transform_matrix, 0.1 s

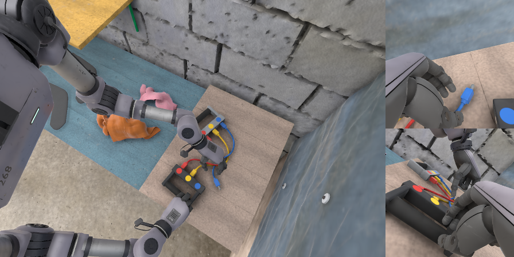R 366 -22 44, 21 37 -91, 44 79 42, 17, tips 15 31 124, 22 63 125, 5 63 125, -11 40 66, -27 37 60. L 469 111 61, 4 -36 -93, -99 13 -9, 32, tips 15 -23 124, 23 -71 125, 5 -71 125, -11 -40 66, -27 -38 60. Base. Camera 433 -95 917, -7 40 -91, 99 14 -2
right matrix: -0.872 0.444 0.206 0.366 0.490 0.789 0.370 -0.022 0.002 0.424 -0.906 0.044; gripper: 0.017; thumb: 0.015 0.031 0.124; index: 0.022 0.063 0.125; middle: 0.005 0.063 0.125; ring: -0.011 0.040 0.066; little: -0.027 0.037 0.060
left matrix: -0.156 -0.987 0.037 0.469 -0.922 0.132 -0.365 0.111 0.355 -0.091 -0.930 0.061; gripper: 0.032; thumb: 0.015 -0.023 0.124; index: 0.023 -0.071 0.125; middle: 0.005 -0.071 0.125; ring: -0.011 -0.040 0.066; little: -0.027 -0.038 0.060
base: 0.000 0.000 0.000

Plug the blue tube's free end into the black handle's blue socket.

right matrix: -0.872 0.444 0.207 0.371 0.490 0.790 0.369 -0.025 0.000 0.423 -0.906 0.044; ring: -0.012 0.040 0.066
left matrix: -0.075 -0.995 0.068 0.487 -0.932 0.045 -0.360 0.108 0.355 -0.091 -0.930 0.054; gripper: 0.043; thumb: 0.015 -0.018 0.124; index: 0.023 -0.076 0.125; middle: 0.005 -0.076 0.125; ring: -0.012 -0.040 0.066; little: -0.027 -0.038 0.059
